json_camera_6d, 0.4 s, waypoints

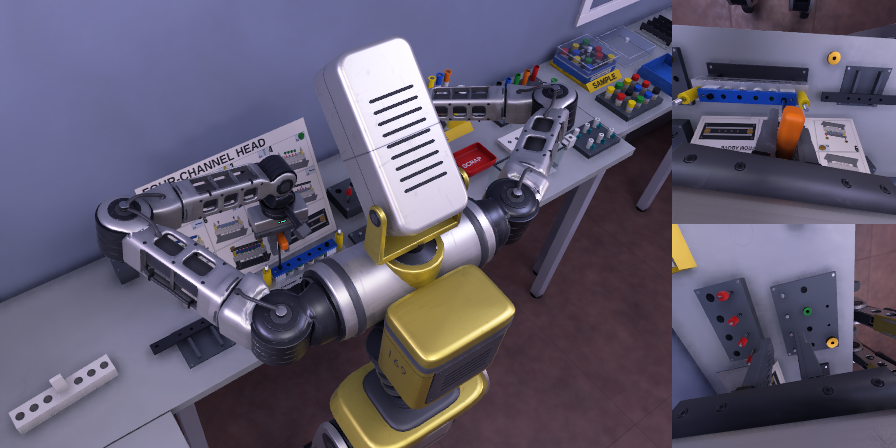R 150 -119 1480, -3 65 76, 56 64 -53, 27. L -117 47 1298, -4 65 76, -91 29 -29, 15. Base. Camera 1216, 3 -65 -76
{"right": {"position": [0.150, -0.119, 1.480], "rotation": [0.827, -0.410, 0.385, 0.562, 0.639, -0.525], "gripper": 0.027}, "left": {"position": [-0.117, 0.047, 1.298], "rotation": [0.405, 0.703, -0.584, -0.914, 0.286, -0.289], "gripper": 0.015}, "base": [0.000, 0.000, 0.000]}

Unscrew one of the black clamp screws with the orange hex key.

{"right": {"position": [0.150, -0.120, 1.480], "rotation": [0.827, -0.410, 0.386, 0.562, 0.639, -0.525], "gripper": 0.027}, "left": {"position": [-0.117, 0.046, 1.301], "rotation": [0.980, 0.169, -0.105, -0.197, 0.744, -0.639], "gripper": 0.000}, "base": [0.000, 0.000, 0.000]}
